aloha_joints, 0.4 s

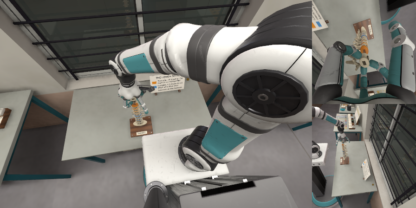R joints -39 -1 129 0 52 -71, 354 238 405, 0 0 -100, -34 94 0, 27, tips 0 -22 133, 90 -29 145, 12 16 132, -13 17 133, -89 -29 145. Torso joints 773. Base. Camera 5 178 981, 47 -8 -88, -16 -99 0
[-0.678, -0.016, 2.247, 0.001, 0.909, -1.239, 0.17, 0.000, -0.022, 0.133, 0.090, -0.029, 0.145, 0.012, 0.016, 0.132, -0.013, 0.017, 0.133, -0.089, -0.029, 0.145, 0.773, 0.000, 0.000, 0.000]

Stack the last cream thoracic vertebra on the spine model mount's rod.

[-0.678, -0.007, 2.251, 0.001, 0.895, -1.240, 0.07, 0.000, -0.018, 0.130, 0.092, -0.030, 0.144, 0.012, 0.015, 0.132, -0.011, 0.013, 0.130, -0.091, -0.030, 0.144, 0.773, 0.000, 0.000, 0.000]
